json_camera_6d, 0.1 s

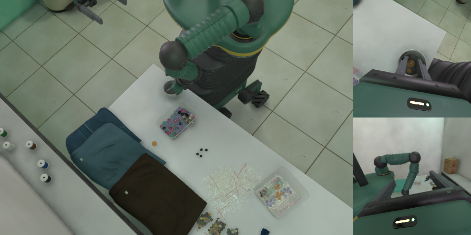R -232 -382 1103, 77 59 -25, -64 68 -35, 110. L -29 -143 1519, -37 17 91, 40 -86 32, 29. Camera 1367, -9 -39 -92
{"right": {"position": [-0.232, -0.382, 1.103], "rotation": [0.032, -0.429, -0.903, -0.640, 0.685, -0.348], "gripper": 0.110}, "left": {"position": [-0.029, -0.143, 1.519], "rotation": [-0.836, -0.488, -0.252, 0.403, -0.856, 0.323], "gripper": 0.029}}

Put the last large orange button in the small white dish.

{"right": {"position": [-0.232, -0.382, 1.103], "rotation": [0.034, -0.429, -0.903, -0.640, 0.684, -0.349], "gripper": 0.110}, "left": {"position": [-0.030, -0.145, 1.514], "rotation": [-0.835, -0.488, -0.253, 0.402, -0.856, 0.324], "gripper": 0.029}}
